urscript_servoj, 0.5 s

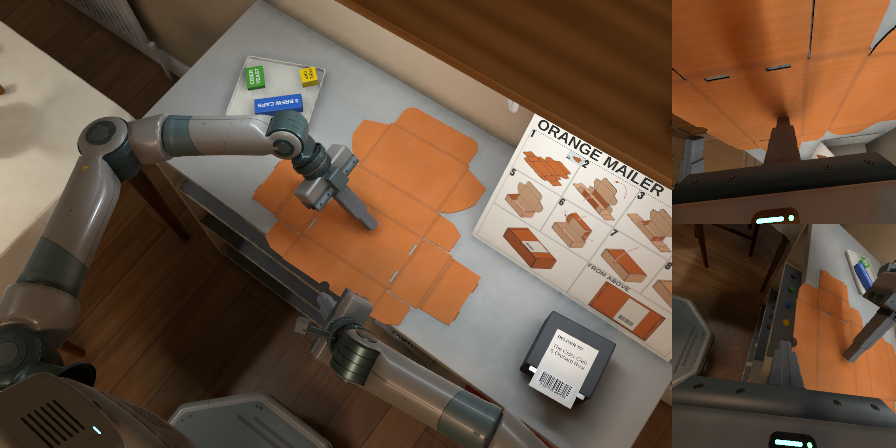R joints 81 43 -90 140 -124 58 6, 476 -22 19, 30 58 -76, 93 1 37, 0. L joints 79 32 -80 91 103 -60 -37, 656 2 20, 2 -65 -76, 100 1 1, 0. Torso joints 550. Base. Camera 263 -349 1263, 26 30 -92, 60 -80 -9
servoj([1.4219, 0.7558, -1.5713, 2.4371, -2.1610, 1.0128, 0.0996]) # right
rq_move(255) # right
servoj([1.3757, 0.5575, -1.3933, 1.5945, 1.7958, -1.0417, -0.6415]) # left
rq_move(255) # left
set_torso([0.550])
set_base([0.000, 0.000, 0.0000])

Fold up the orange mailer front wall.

servoj([1.3865, 0.7575, -1.5832, 2.3820, -2.1775, 0.9764, 0.0479]) # right
servoj([1.3689, 0.5488, -1.4009, 1.5803, 1.7960, -1.0487, -0.6475]) # left
set_base([0.000, 0.000, 0.0003])
